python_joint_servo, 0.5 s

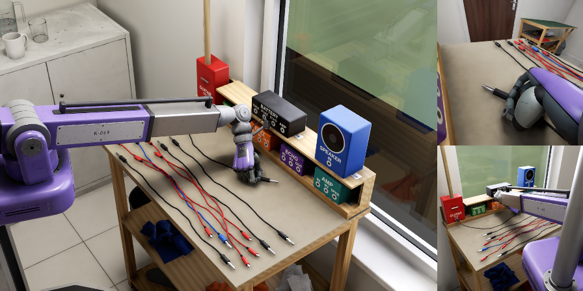R joints -12 75 214 -43 -90 152, 733 -8 836, 39 -26 -88, -57 -82 0, 0, tips 18 39 103, 20 54 102, 6 32 74, -8 29 67, -17 31 59. Torso joints 683. Base. Camera 209 -1316 2053, 22 76 -61, 96 -28 0
arm.servo_j([-0.214, 1.316, 0.214, -0.753, -1.567, 2.657])
arm.gripper.move(0.000)
arm.move_thumb(0.018, 0.039, 0.103)
arm.move_index(0.020, 0.054, 0.102)
arm.move_middle(0.006, 0.032, 0.074)
arm.move_ring(-0.008, 0.029, 0.067)
arm.move_little(-0.017, 0.031, 0.059)
torso.move(0.683)
base.move(0.000, 0.000, 0.000)

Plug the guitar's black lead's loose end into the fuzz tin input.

arm.servo_j([-0.240, 1.360, 0.183, -0.756, -1.549, 2.574])
arm.move_thumb(0.018, 0.046, 0.100)
arm.move_index(0.021, 0.047, 0.099)
arm.move_middle(0.007, 0.032, 0.070)
arm.move_ring(-0.008, 0.029, 0.063)
arm.move_little(-0.017, 0.031, 0.058)
